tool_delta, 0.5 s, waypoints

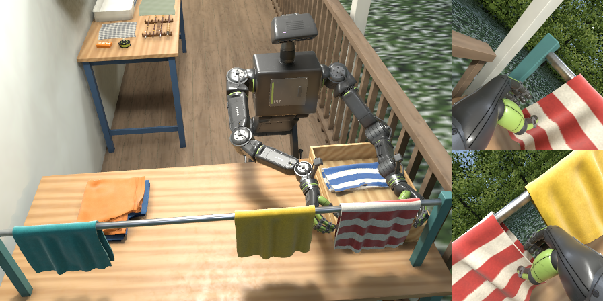R 328 1077 852, 71 27 -65, -65 -10 -76, 35, tips 15 22 125, 21 72 126, 4 72 126, -12 73 121, -28 74 109. L 575 1081 866, -45 15 -88, -89 0 46, 35, tips 15 -22 124, 21 -72 125, 4 -72 125, -12 -72 121, -28 -74 109. Base. Camera 2119, -2 66 75, 100 3 0

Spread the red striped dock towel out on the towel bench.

R511472525524489491499t500500500i501500500m500500500 L503534517452480522501t500500500i500500501m500501500r500500500l500500500 B500500500
